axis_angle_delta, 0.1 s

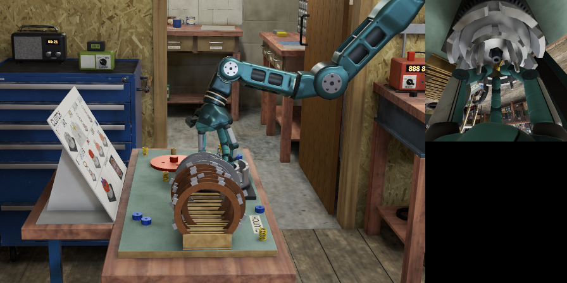R 567 90 94, -25 15 -96, -93 -32 19, 18, tips 0 -17 153, 15 9 152, -15 8 153. Base. Camera 581 1654 597, 1 -96 -27, -100 -2 2

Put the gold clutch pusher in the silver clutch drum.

position: 0.0 0.0 -0.3; gripper: 1.0; thumb: 0.0 0.3 -0.1; index: -0.3 -0.2 0.0; middle: 0.3 -0.2 -0.1
